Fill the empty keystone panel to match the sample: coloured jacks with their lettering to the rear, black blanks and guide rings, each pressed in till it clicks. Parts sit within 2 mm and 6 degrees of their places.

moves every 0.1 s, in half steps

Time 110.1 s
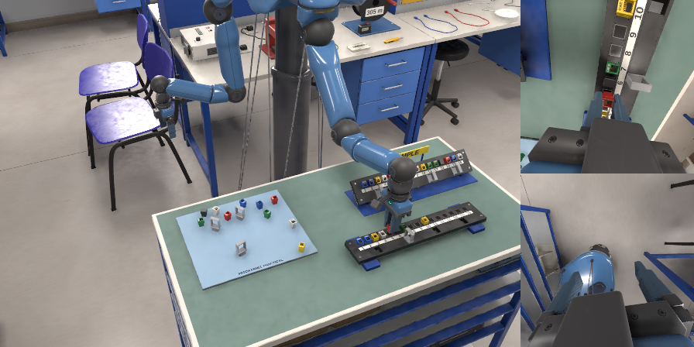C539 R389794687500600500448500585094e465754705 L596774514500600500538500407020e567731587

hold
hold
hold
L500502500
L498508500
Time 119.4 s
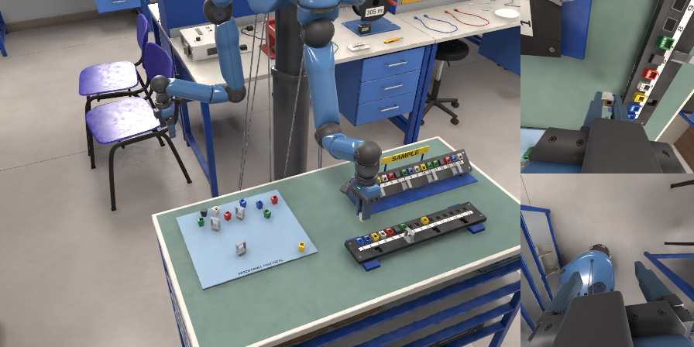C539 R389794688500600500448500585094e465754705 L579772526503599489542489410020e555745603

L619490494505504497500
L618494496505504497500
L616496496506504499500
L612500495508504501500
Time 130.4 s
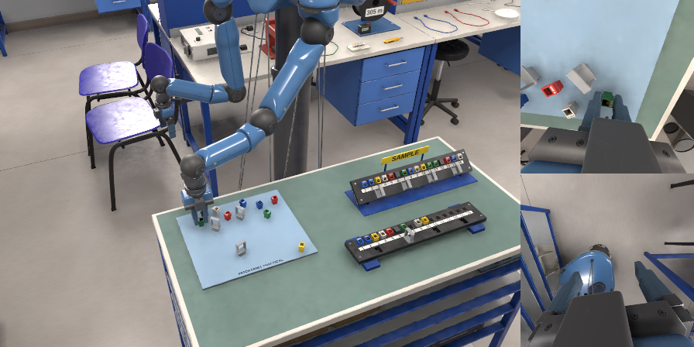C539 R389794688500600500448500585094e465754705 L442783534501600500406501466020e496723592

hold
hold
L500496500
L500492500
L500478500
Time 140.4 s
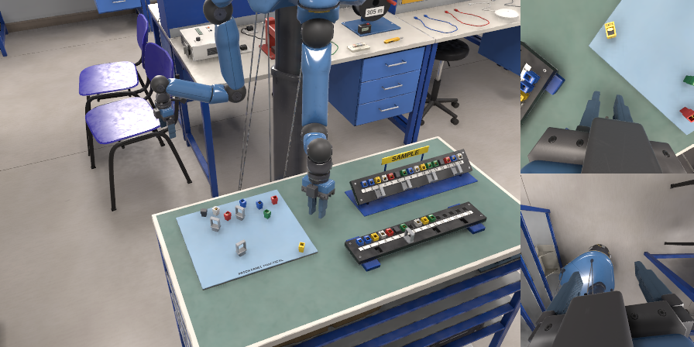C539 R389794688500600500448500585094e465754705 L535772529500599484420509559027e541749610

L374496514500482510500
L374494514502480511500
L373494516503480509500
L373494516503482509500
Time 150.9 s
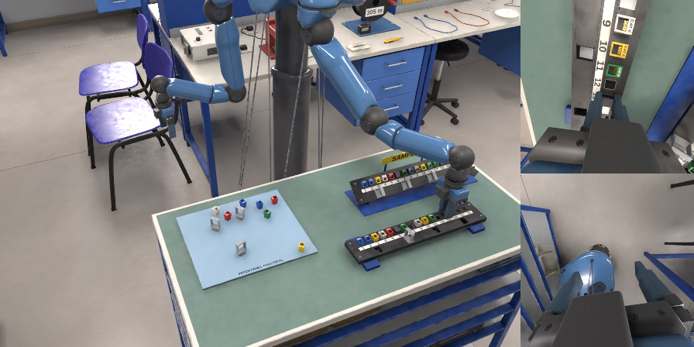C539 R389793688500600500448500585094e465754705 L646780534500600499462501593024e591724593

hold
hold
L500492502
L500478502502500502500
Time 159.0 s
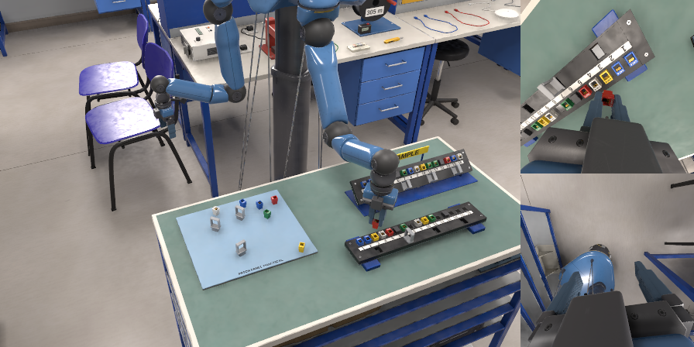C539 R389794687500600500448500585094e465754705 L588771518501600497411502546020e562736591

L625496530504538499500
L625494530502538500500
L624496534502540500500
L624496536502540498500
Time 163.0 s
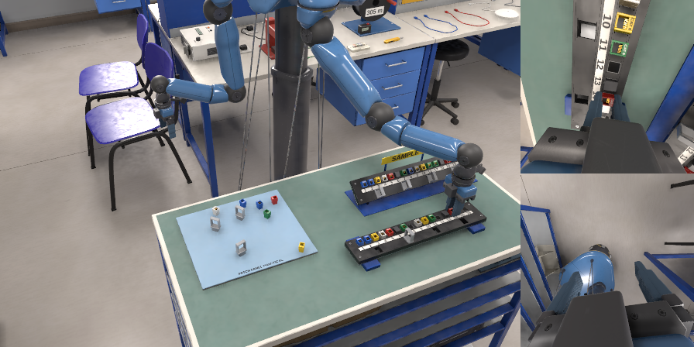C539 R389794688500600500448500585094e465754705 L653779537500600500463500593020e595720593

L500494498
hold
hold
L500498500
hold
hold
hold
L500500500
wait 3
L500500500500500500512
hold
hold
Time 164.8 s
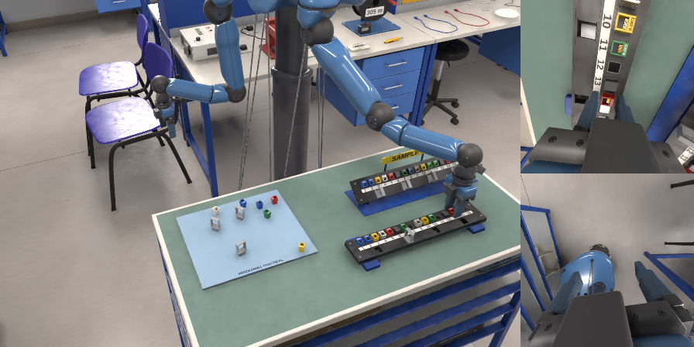C539 R389794688500600500448500585094e465754705 L653779537500600500463500593032e595720593

L500478500
L496464499498498500500
L486458498495498495500
L470458499491498492500
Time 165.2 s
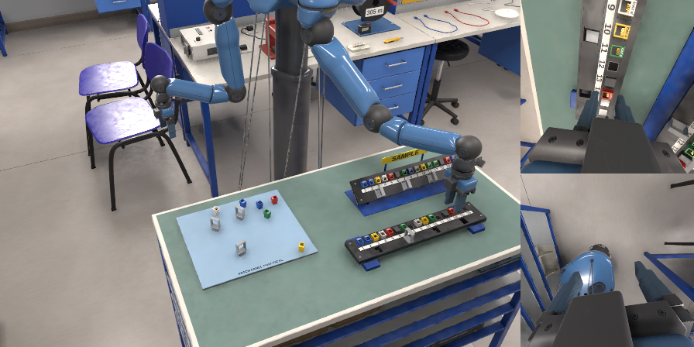C539 R389793688500600500448500585094e465754705 L651772537503600497462504592032e593722594

L443460500486496489500
L421460500482494487500
L396460500478492486500
L380460501476490486500
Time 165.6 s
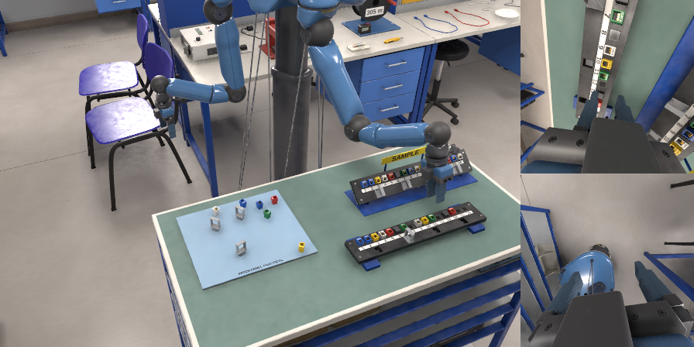C539 R389793688500600500448500585094e465754705 L635764537512598485459519589032e580736601

L370464502477492492500
L368468501480492499500
L368478501483492503500
L367488503486492508500
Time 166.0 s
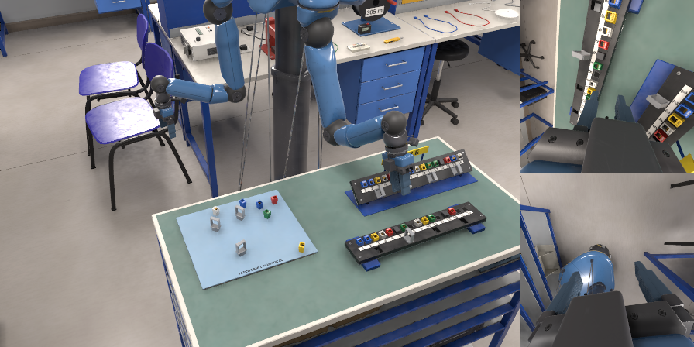C539 R389794688500600500448500585094e465754705 L603756537517594469453535581032e563747611

L367494503490492510500
L365500503492492513500
L365506505493494515500
L365510507495494517500
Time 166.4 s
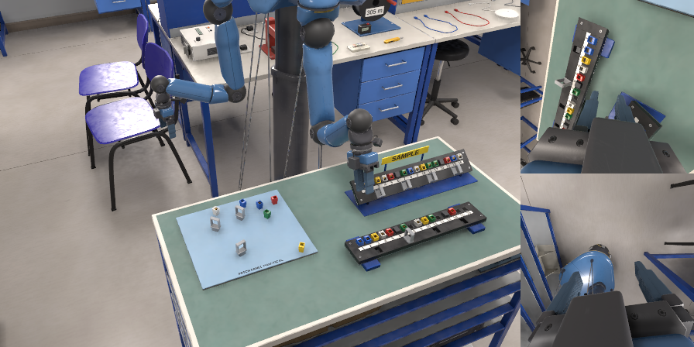C539 R389794688500600500448500585094e465754705 L574756538511593464446535576032e552751618

L363514507497494518500
L363518507499494518500
L363522505501494518500
L363524507503494519500
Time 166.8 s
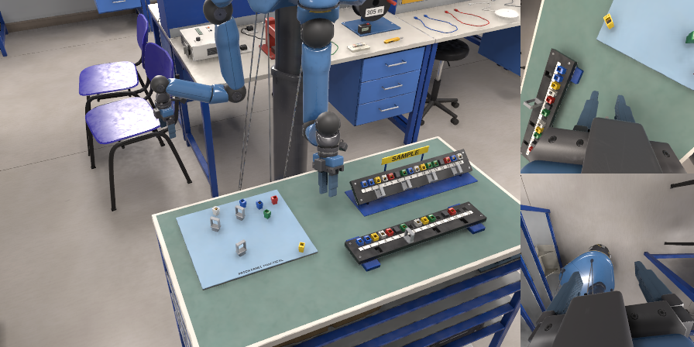C539 R389794688500600500448500585094e465754705 L544760540501593464438529573032e544753624

L364524509507494519500
L364522509509492518500
L365520507509492516500
L362520508510494514500
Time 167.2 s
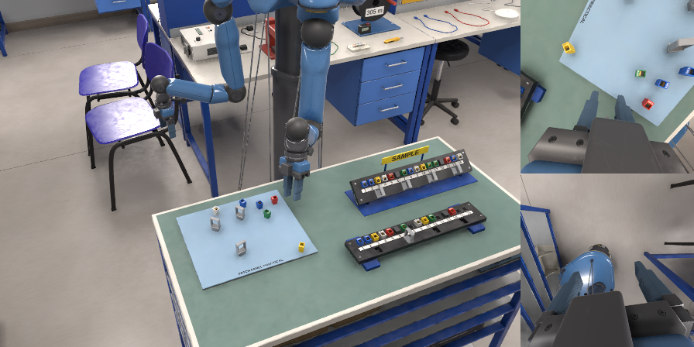C539 R389794688500600500448500585094e465754705 L519764541493595469431518571032e539753624

L364520509512494512500
L364518509514492511500
L364516509515492507500
L366516509515492505500
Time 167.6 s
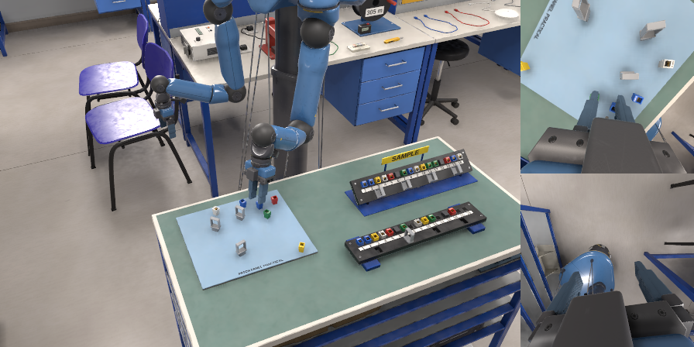C539 R389794688500600500448500585094e465754705 L490768543489597478427507568032e530750618

L366516509516490503500
L368516511516490499500
L388516511515492495500
L413518509516494493500
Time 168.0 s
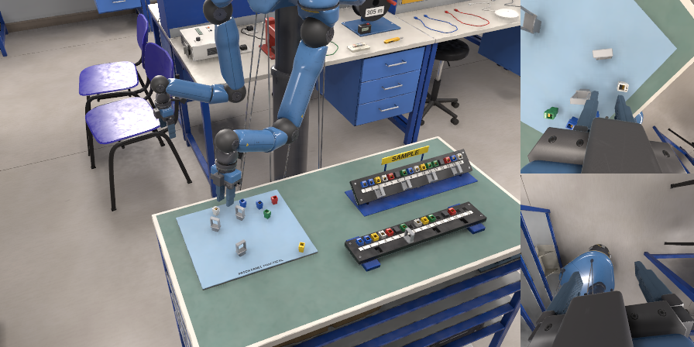C539 R389794688500600500448500585094e465754705 L461772546492599490422500562032e516743609

L442518508518496489500
L466514506517498487500
L485508504510500492500
hold
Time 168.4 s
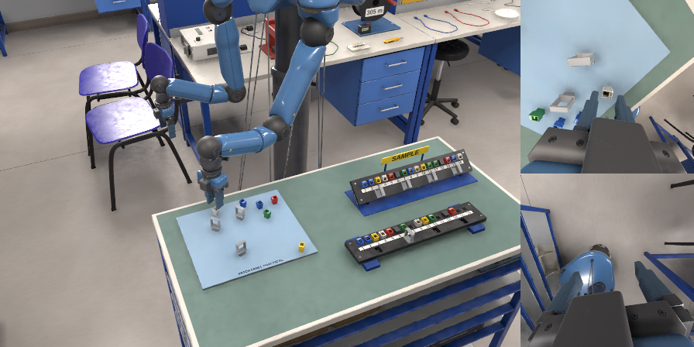C539 R389794687500600500448500585094e465754705 L454775547500600499421501561032e507737603

hold
hold
hold
L500514500502500500500
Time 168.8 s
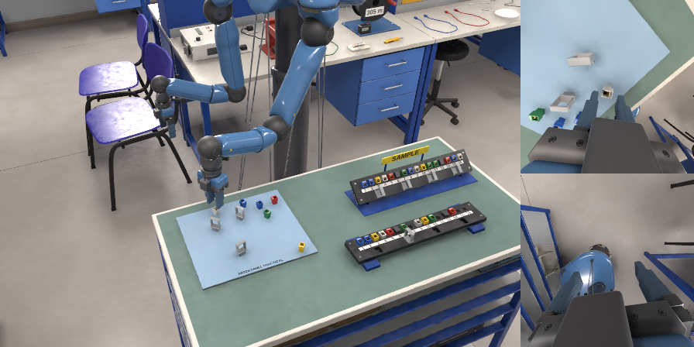C539 R389794688500600500448500585094e465754705 L454775547500600499421500561032e507737603

L500528500
L500530500
L500526500
L500518500
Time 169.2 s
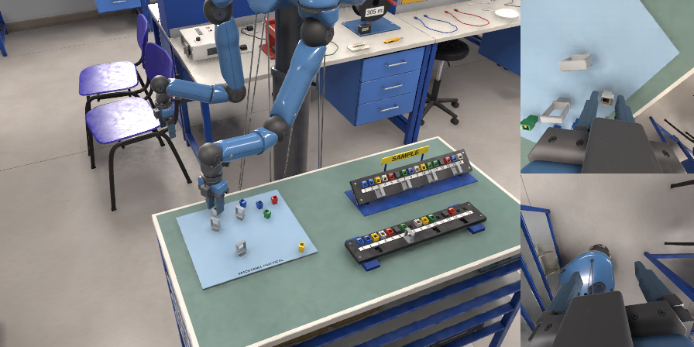C539 R389794687500600500448500585094e465754705 L454782547500600500421500561032e508738604

L500510500500500500468
hold
hold
hold
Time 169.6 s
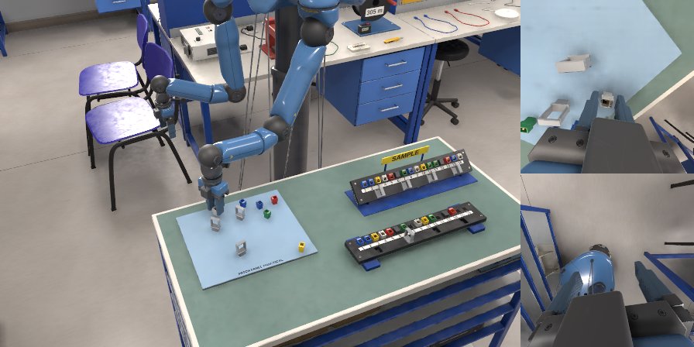C539 R389794688500600500448500585094e465754705 L454783547500600500421500561031e508738604

hold
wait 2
L500498500
L500492500
L498478500495498505500
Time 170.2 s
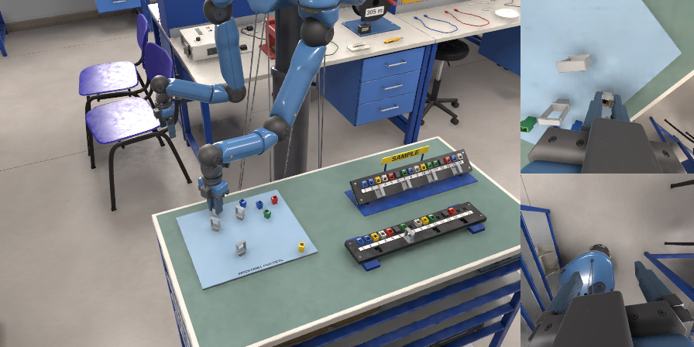C539 R389794688500600500448500585094e465754705 L454782547500600500421500561020e508738604

L500464498488500510500
L511454494486502512500
L528450491486502512500
L556454483486504510500
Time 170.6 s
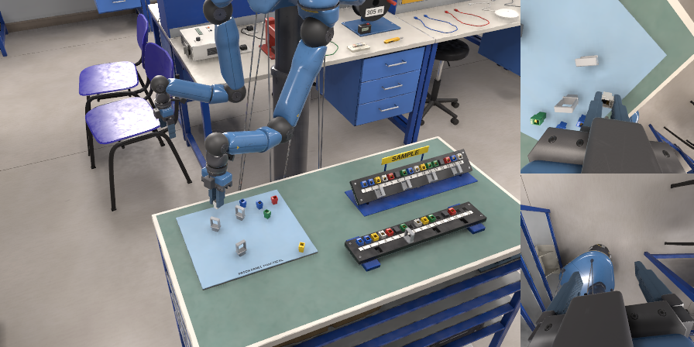C539 R389794688500600500448500585094e465754705 L456774545493599492421499561020e512741607

L583460476487506506500
L609472470487506502500
L623482471488508498500
L629492472491508494500
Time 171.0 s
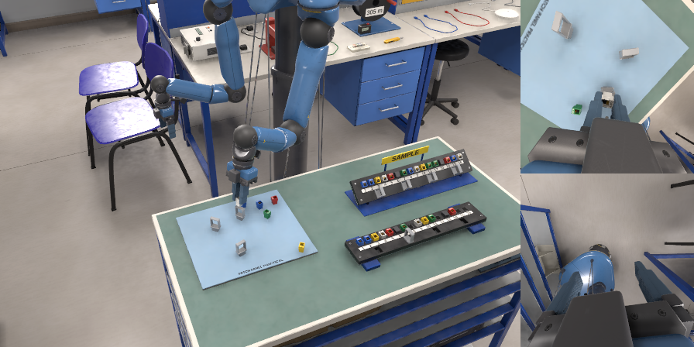C539 R389794687500600500448500585094e465754705 L475766540488598482424502565020e523746610

L630500474493508493500
L632506476495508491500
L632510476496508489500
L632512476498508487500
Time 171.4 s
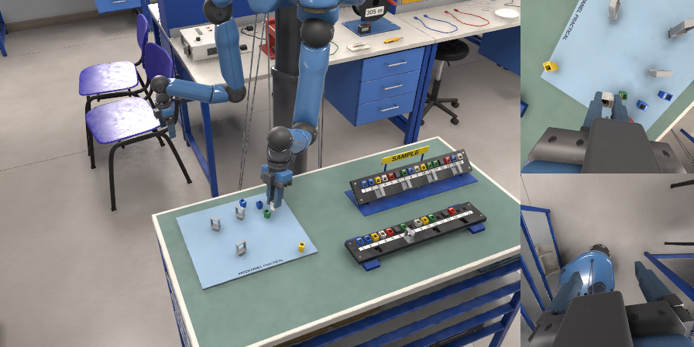C539 R389794688500600500448500585094e465754705 L507766534492597478429510570020e534749613

L631512480500508488500
L633512483500508488500
L635512483502508488500
L635512485504508490500
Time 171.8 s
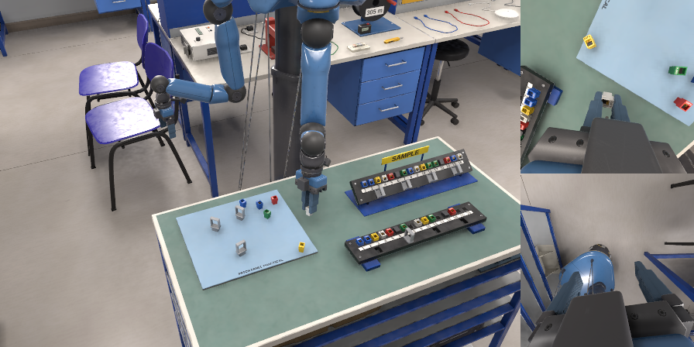C539 R389794688500600500448500585094e465754705 L536769530498598479435515574020e542750613

L634510489504508490500
L634508491506508489500
L633506493506508491500
L633504495507508493500
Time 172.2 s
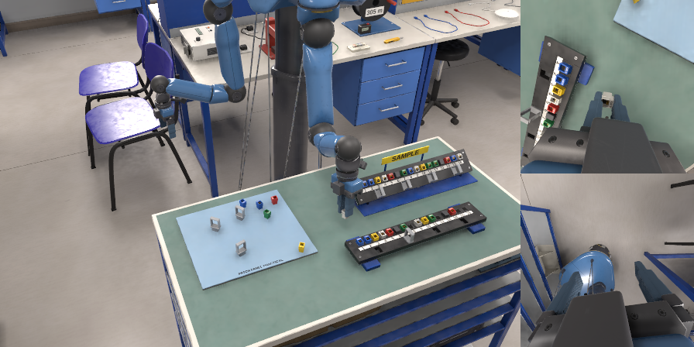C539 R389794688500600500448500585094e465754705 L565771528503598482441516579020e550748609

L635502497507508493500
L634498501507508493500
L633496503509508495500
L633496507511510498500
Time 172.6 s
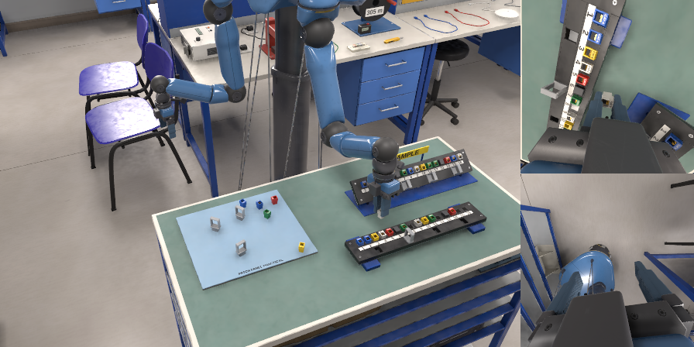C539 R389794688500600500448500585094e465754705 L594771528505599488446513583020e562743603

L632494509510510500500
L630494512510508502500
L631494517512508502500
L630494521510510504500
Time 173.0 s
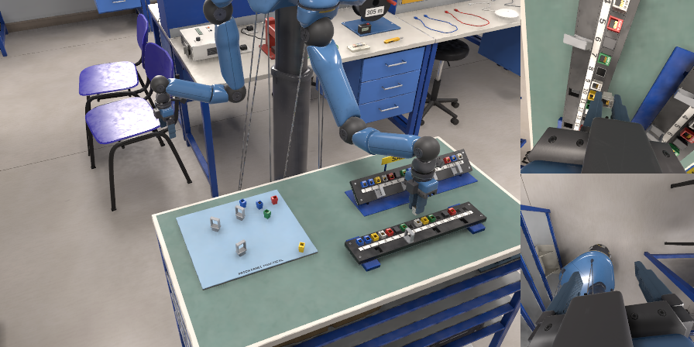C539 R389794688500600500448500585094e465754705 L619770531503600495451506587020e577734596

L630494525508510503500
L629496531506510501500
L624500532504508501500
L604504530500508500500
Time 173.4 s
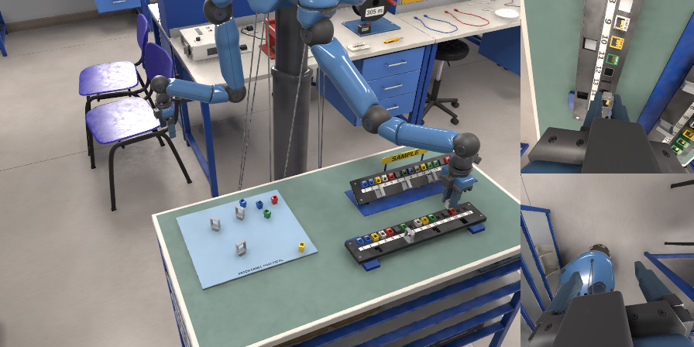C539 R389794688500600500448500585094e465754705 L651770537500600501458499591020e594720593

L581510526
L554518518500504498500
L533522510
L513514504
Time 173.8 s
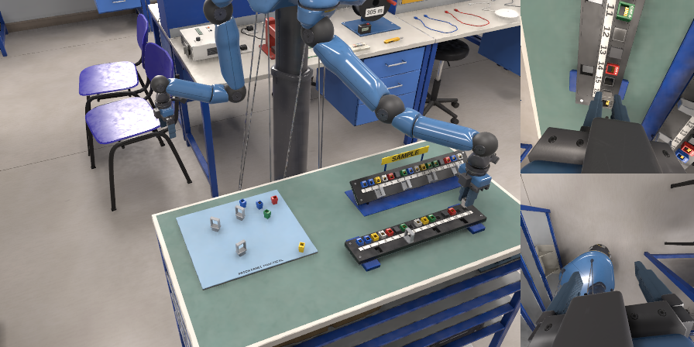C539 R389794688500600500448500585094e465754705 L664773542500600501461499592020e603712593

L504504501
hold
hold
hold
L498504500
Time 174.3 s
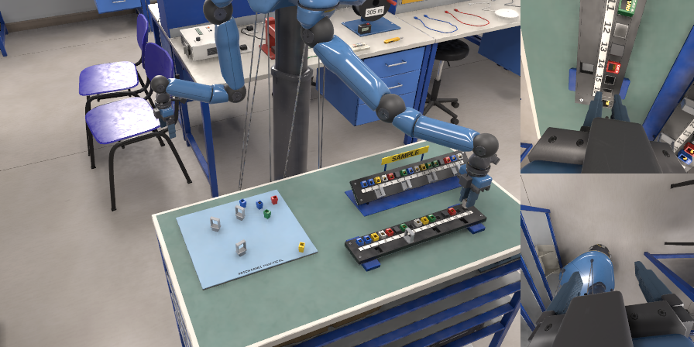C539 R389794688500600500448500585094e465754705 L664774542500600500461500592020e603712593

L498510498500502502500
L500512498
L500510500
L500510502
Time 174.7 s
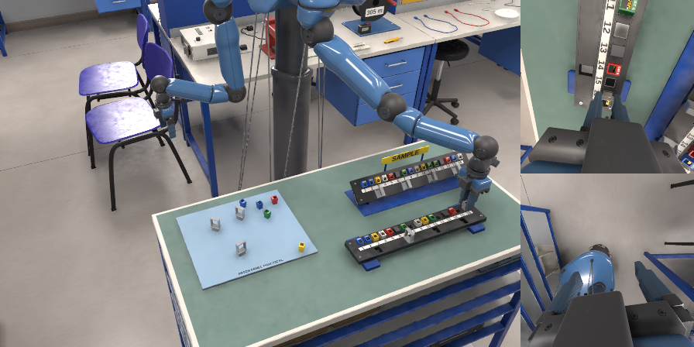C539 R389794687500600500448500585094e465754705 L664776542499600500462499593020e603711593

L500510500
L500510500
L500510500
L500510500
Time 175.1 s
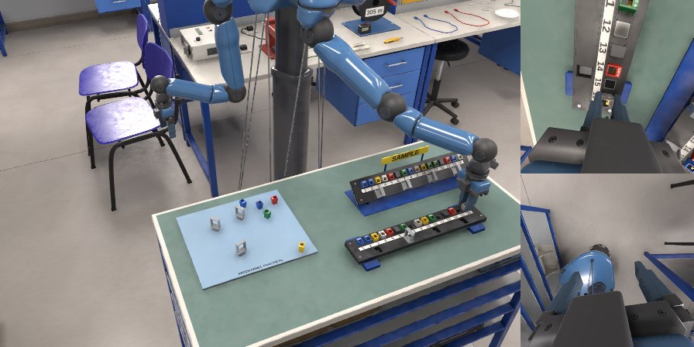C539 R389794688500600500448500585094e465754705 L664778542499600500462499593020e604710593

L500510500
L500510500
L500516500
L500520500500500500500
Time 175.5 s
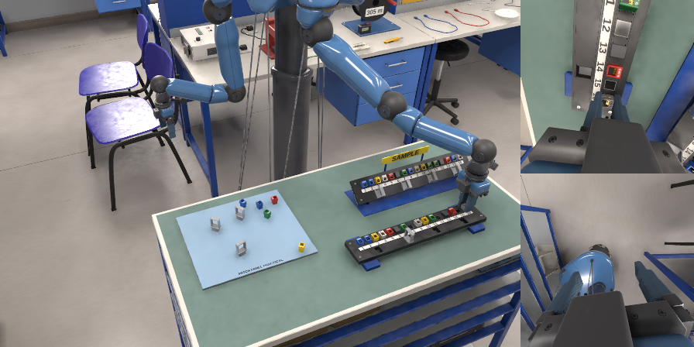C539 R389794688500600500448500585094e465754705 L664779542500600500462500593020e604709592

L500526500
L500530500
L503504496
L502504498
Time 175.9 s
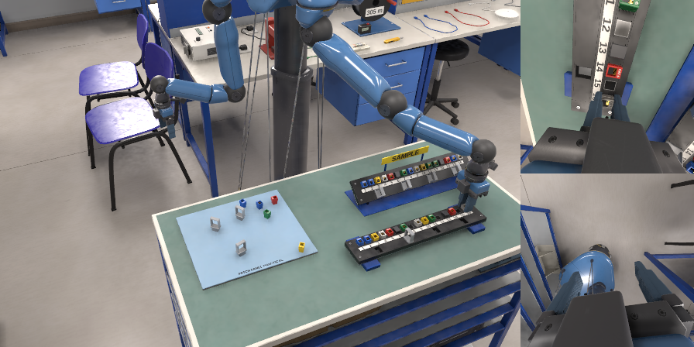C539 R389794688500600500448500585094e465754705 L664780542500600500462500593020e604709592

hold
hold
hold
hold
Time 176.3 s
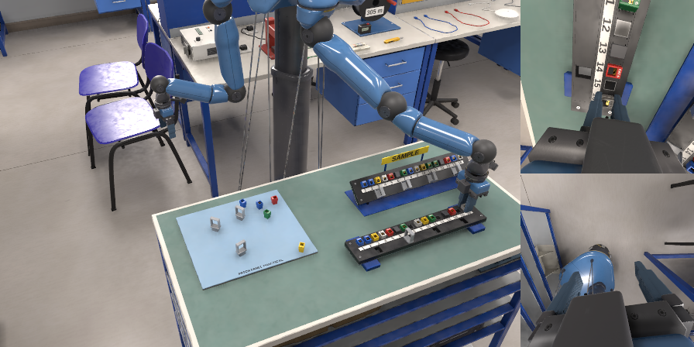C539 R389794688500600500448500585094e465754705 L664780542500600500462500593020e604710592

L500498500
L500494500
hold
hold
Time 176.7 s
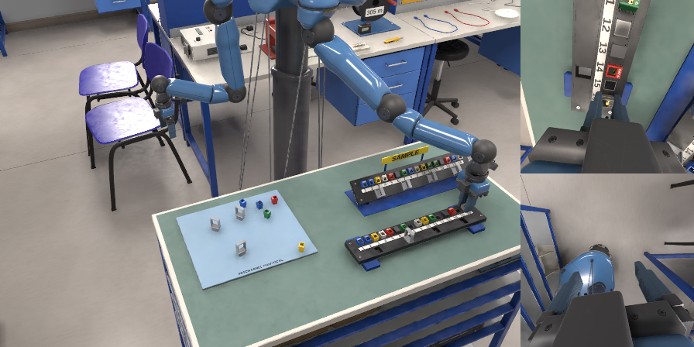C539 R389793687500600500448500585094e465754705 L664780542500600500462500593020e603711593

hold
L498498502
hold
hold
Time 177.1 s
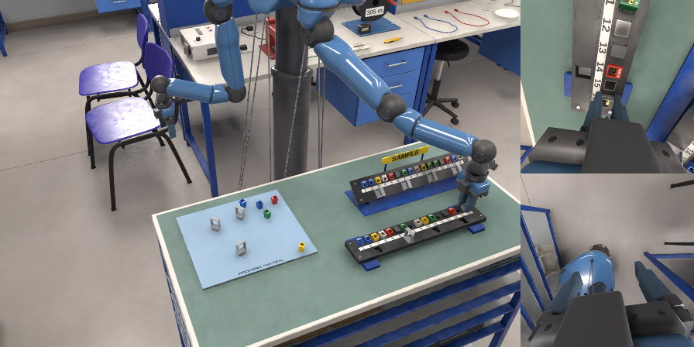C539 R389793687500600500448500585094e465754705 L664780542500600500462500593020e603711593

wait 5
L498498502500500500510
hold
hold
hold
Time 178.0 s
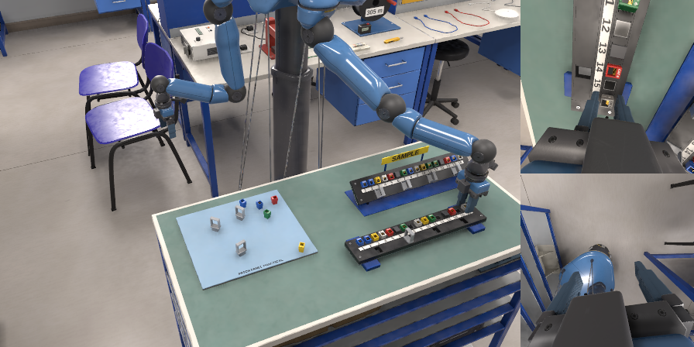C539 R389794688500600500448500585094e465754705 L664779542500600500462500593030e603711593

hold
L500500500
L502496500
L502480498
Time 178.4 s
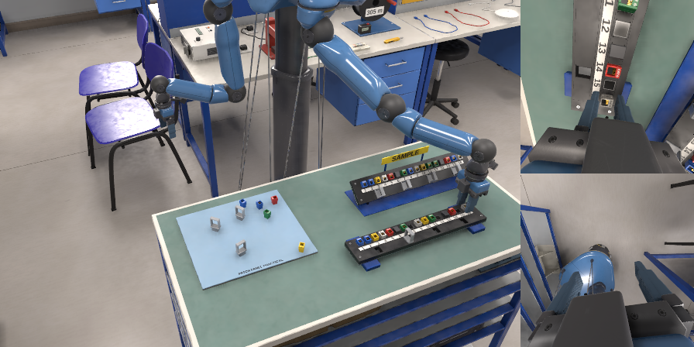C539 R389794688500600500448500585094e465754705 L664778542500600500462500593030e603711593

L498466498
L484466497
L467476494500498500493
L440484485
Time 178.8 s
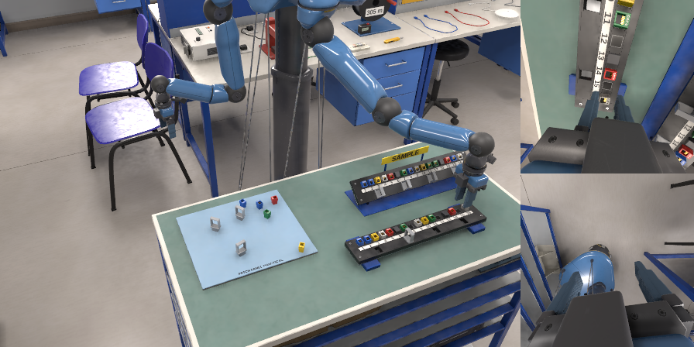C539 R389794688500600500448500585094e465754705 L659772541500600500461500592030e600715594

L416488481500496500500
L395494476498496500500
L381496473498496500500
L375498472496496499500
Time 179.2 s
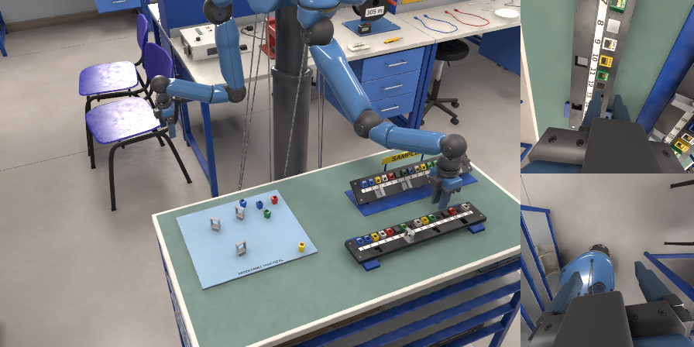C539 R389794687500600500448500585094e465754705 L639771536501600499459502591023e586729595

L377500472496494497500
L377504472494494497500
L377504470494496499500
L377504470494496501500
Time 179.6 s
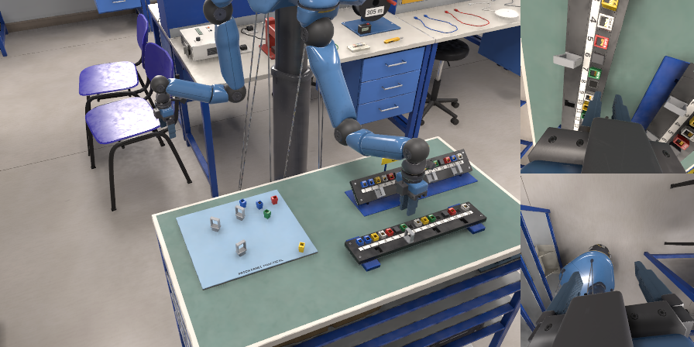C539 R389794688500600500448500585094e465754705 L609771529504600494456507589023e571738598

L377502470496496501500
L377502472496496501500
L377502472497496504500
L377502472499496504500
